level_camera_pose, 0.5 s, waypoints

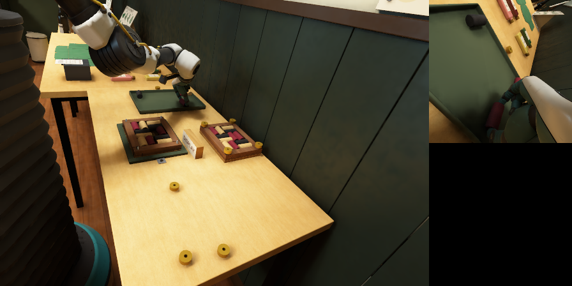R -78 402 952, 28 94 19, -57 0 82, 27, tips 15 18 124, 15 75 125, 6 44 69, -10 40 61, -21 39 55. Base. Camera 430, 8 53 84, 99 -15 0
R481601488528594519443500582027t500500500i500500500m500500500r500500500l500500500 B500500500

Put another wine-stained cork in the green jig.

R477590486523596514445501584012t501521496i502480496m500500496r500501497l500501497
